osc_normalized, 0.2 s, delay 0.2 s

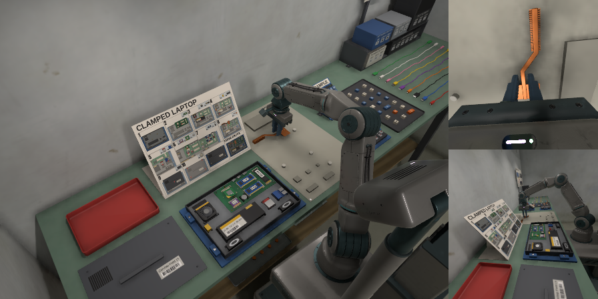R 581 -135 31, 0 0 -100, 100 5 0, 17. Base. Camera -131 597 986, 58 -37 -73, -56 -83 -2

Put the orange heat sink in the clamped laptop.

[0.000, 0.000, 0.000, 0.000, 0.000, 0.000, 0.70, 0.000, 0.000, 0.000]
